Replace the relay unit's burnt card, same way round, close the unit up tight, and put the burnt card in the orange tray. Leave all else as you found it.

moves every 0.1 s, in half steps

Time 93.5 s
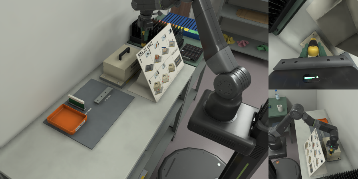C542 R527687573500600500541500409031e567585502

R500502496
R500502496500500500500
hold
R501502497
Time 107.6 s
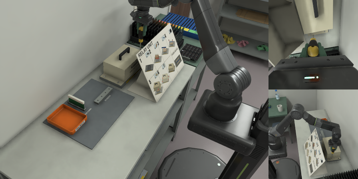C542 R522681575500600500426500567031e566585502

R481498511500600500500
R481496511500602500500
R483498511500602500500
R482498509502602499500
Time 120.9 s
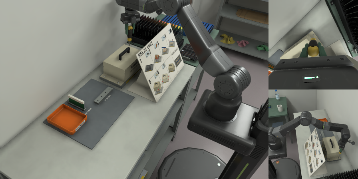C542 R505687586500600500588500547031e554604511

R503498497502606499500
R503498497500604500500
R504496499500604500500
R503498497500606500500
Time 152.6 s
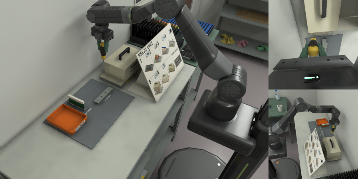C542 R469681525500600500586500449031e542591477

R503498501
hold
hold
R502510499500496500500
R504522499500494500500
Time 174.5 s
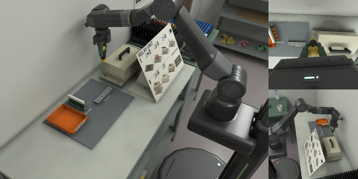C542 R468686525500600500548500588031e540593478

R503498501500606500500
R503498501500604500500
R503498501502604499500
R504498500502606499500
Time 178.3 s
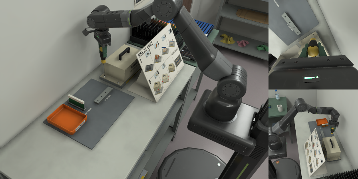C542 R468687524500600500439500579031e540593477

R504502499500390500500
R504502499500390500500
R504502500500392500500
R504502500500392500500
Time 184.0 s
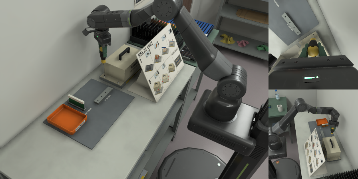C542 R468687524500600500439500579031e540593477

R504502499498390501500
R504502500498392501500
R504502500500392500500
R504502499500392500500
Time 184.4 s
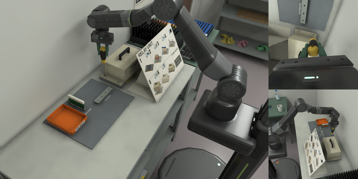C542 R469687524500600500402500521031e540593477

R504502500500400500500
R504496500500442500500
R504492499500496500500
R502490499500550500500
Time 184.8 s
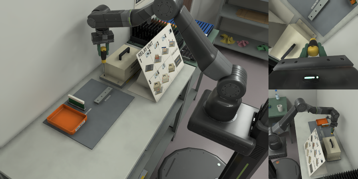C542 R469687524500600500405500470031e540592477

R502494499500586500500
R500496500500602500500
R500498500502604499500
R500498500502604499500
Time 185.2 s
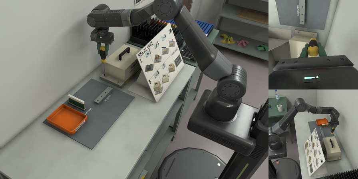C542 R469686524500600500408500539031e540592477

R500498500500606500500
R500498500500606500500
R502498499500604500500
R502498499500604500500
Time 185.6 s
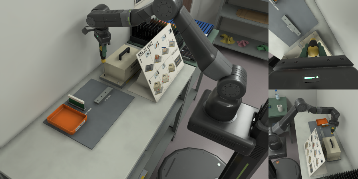C542 R468686524500600500462500592031e540593477

R503498501500606500500
R501498502500606500500
R501498502500606500500
R503498501500606500500
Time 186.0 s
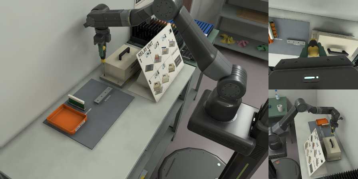C542 R468686525500600500539500592031e540593477

R504498500502604499500
R504498500502604499500
R502498499500606500500
R503498501500606500500
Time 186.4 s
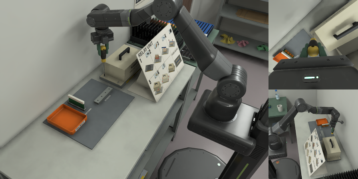C542 R469686525500600500593500538031e540593478

R504498500500606500500
R504498500501604502500
R504498499501604502500
R504498499500606500500
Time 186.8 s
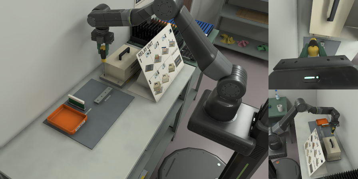C542 R469686525500600500592500462031e541593478

R504498499500606500500
R504498499502606499500
R504498499502598499500
R501500497500562500500
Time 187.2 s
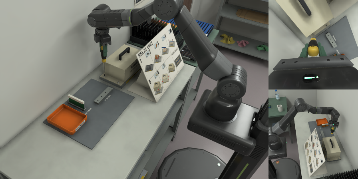C542 R469686525500600500540500408031e541592477

R502502499
R502504499
R504506499500500500500
hold
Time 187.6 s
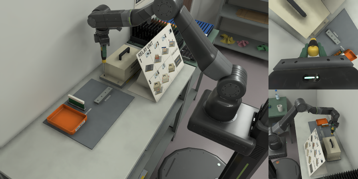C542 R469687525500600500530500405031e540593478

R502502499
hold
hold
R502502499500458500500
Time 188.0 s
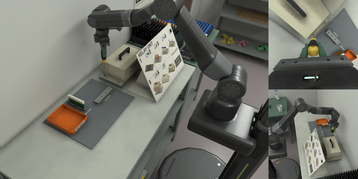C542 R469687525500600500530500405031e540593478

R502502499500414500500
R500502500500398500500
R500502500500396500500
R500502500498396501500
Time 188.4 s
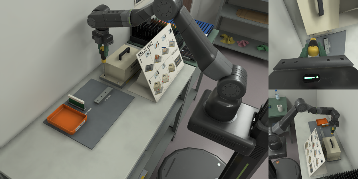C542 R469687525500600500578500437031e540593478

R500502500498396501500
R501502497500396500500
R501502497500394500500
R501502497500394500500
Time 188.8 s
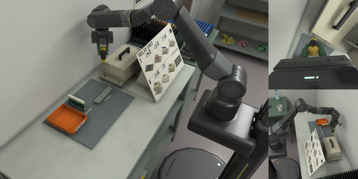C542 R469687525500600500598500518031e540593478

R501502497498396501500
R501502497498396501500
R501502497500396500500
R501502497500396500500
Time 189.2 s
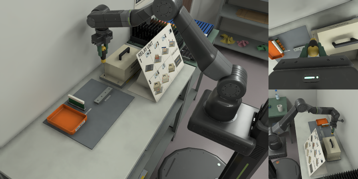C542 R468687525500600500558500581031e540593478

R501502497500396500500
R503502497500396500500
R503502497500396500500
R503502497500394500500
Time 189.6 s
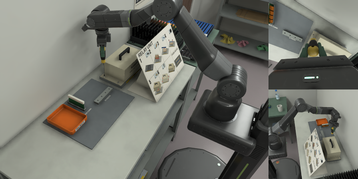C542 R468687525500600501486499599031e540593477

R504502499500394500500
R504502499500396500500
R504502499500396500500
R504502499500396500500
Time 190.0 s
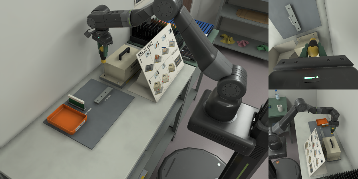C542 R469687524500600500421500561031e540593477

R504502500500396500500
R504502500500396500500
R504502500500402500500
R504502500500438500500
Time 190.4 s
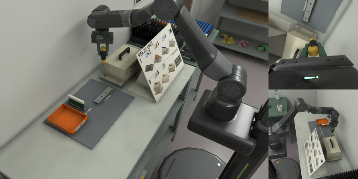C542 R469687524500600500400500492031e540593477

R504502499500476500500
R502502499
hold
hold
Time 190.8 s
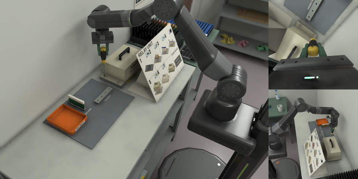C542 R469687524500600500402500481031e540593477

R504494499
R504484499
R503472501
R502466499500502500500
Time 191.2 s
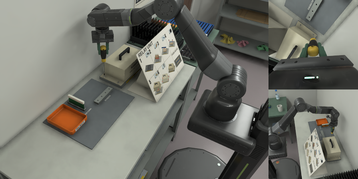C542 R469684524500600500402500481031e541591477

R501476487500516500500
R502492471500536500500
R503500450500562500500
R503502433500582500500
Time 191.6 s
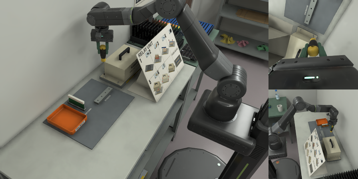C542 R469682519500600500400500508031e542589473

R501500423500594500500
R503502420500602500500
R503502420500604500500
R503502420500604500500
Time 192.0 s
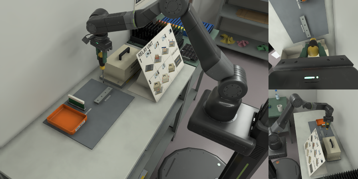C542 R469683502500600500431500573031e544584465

R502502418500604500500
R504502418500604500500
R504502420500604500500
R503502420500604500500
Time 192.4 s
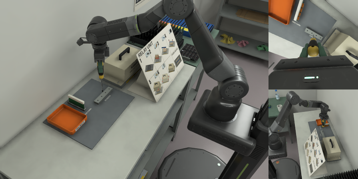C542 R469684484500600501502499600031e546581456

R503502420500604500500
R504502420498604501500
R503502420498604501500
R503502420500604500500
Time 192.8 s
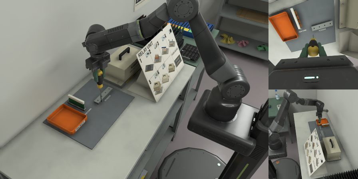C542 R470684469500600500564500577031e547579448

R503502420500604500500
R503500420500604500500
R503502420500604500500
R504502424501600502500
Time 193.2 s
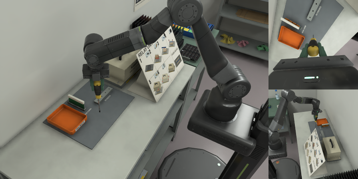C542 R469685449501600500600499501031e548579440

R506504434501588502500
R504506447500570500500
R502520470500542500500
R502532489498516501500
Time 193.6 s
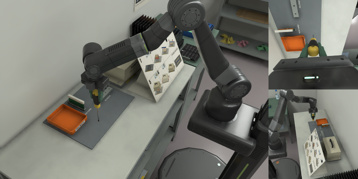C542 R470688438500600500588500452031e547580434

R504530499498504501500
R504520500
R503508501
R503502501
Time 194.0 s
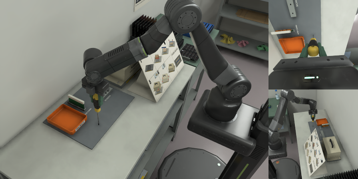C542 R470693437500600500587500450031e545581434

hold
hold
R513502519500500500506
R525504540
R537510559
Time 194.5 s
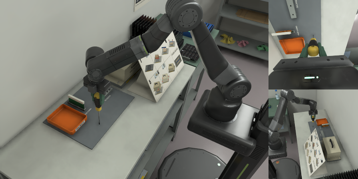C542 R472693441499600498587500450031e547580436

R541518566
R544530569
R541538564
R537546559
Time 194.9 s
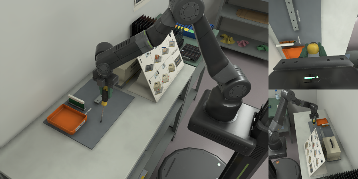C542 R479697454500600499587500450032e549578442

R533554556
R531562550
R529566543
R524570536
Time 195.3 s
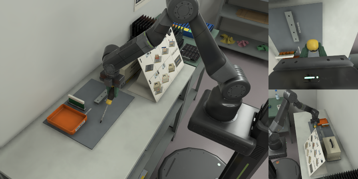C542 R485706465500600499587499450032e545581448

R522568537
R521568533
R518564525
R513556517
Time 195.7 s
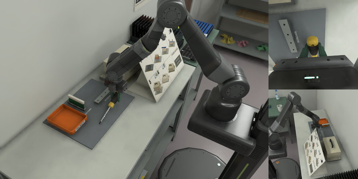C542 R489722472500600498587499450032e539588452

R510546511502500499506
R507536508
R507528506
R504516505
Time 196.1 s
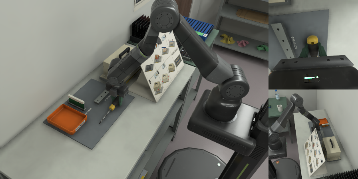C542 R490730474500600498587499450032e534593454

hold
hold
hold
hold
R503498501503500501500
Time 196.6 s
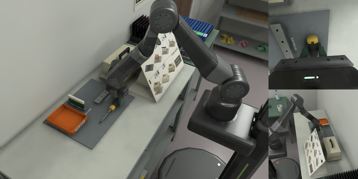C542 R491731474500600499587499450032e534593454

hold
R502500499502500499500
R502500499
R503500501502500499516
hold
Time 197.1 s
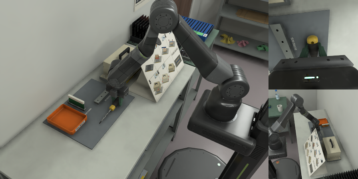C542 R491731474500600500587500450032e534593454

hold
hold
hold
R502498499
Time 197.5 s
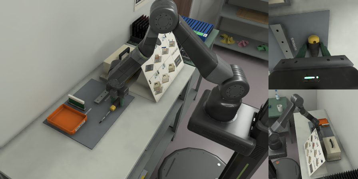C542 R491731474500600500587500450048e534593454

hold
hold
hold
R502476499
R500454504500500500496
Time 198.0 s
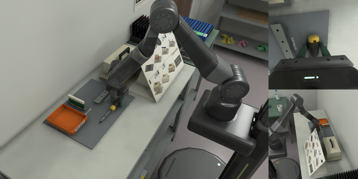C542 R491730474500600500587500450048e535592453

R489444523500506500500
R477450547501512497488
R465470568501518497500
R461490585503522497489
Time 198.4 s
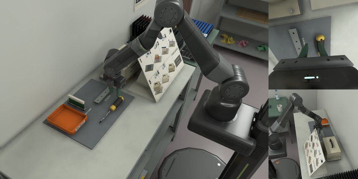C542 R486720483501600501582499443036e538589458

R481500594505526496500
R509502595505526496493
R530502587504524499500
R537502578504520499500
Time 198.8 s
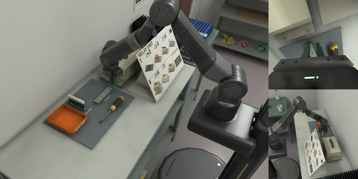C542 R486721503504600503570499429021e536594469

R530500559504514499500
R521500539504510499500
R511500517
R506498504500502500497
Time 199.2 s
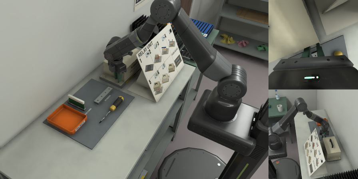C542 R490721512505600504564500424021e538594474

R502498499
hold
hold
hold
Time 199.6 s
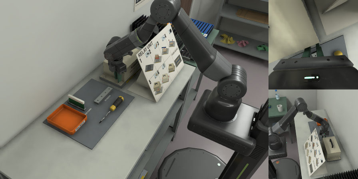C542 R490721512506600504564500423018e538594474

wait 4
R504510499
R504522499
R504524499
R502518499
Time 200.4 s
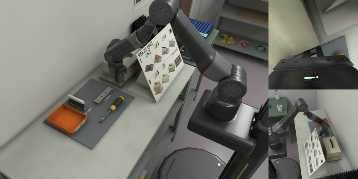C542 R490725512506600504564499423018e536596475

R502508499
hold
hold
R502498499500500500482
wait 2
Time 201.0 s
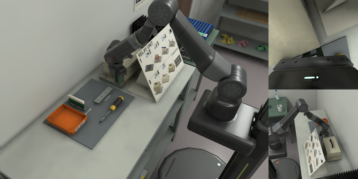C542 R490726512506600504564499423018e536597475

hold
hold
hold
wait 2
R503500501500486500500
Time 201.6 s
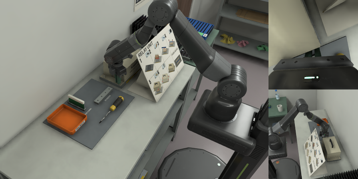C542 R490726512505600504564500423008e536597475

R503498501500470500500
R502498499501452502500
R502498499501438502500
R502498499500438500500
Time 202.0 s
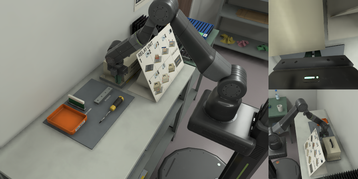C542 R490726512503600506582500443008e536596474

R502498499500446500500
R502498499500460500500
R502496499500474500500
R503496501500488500500
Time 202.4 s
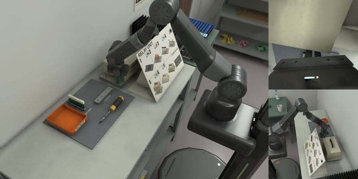C542 R490726512501600507598500478008e537595474

R503494501
hold
R502496499500500500500
hold
hold
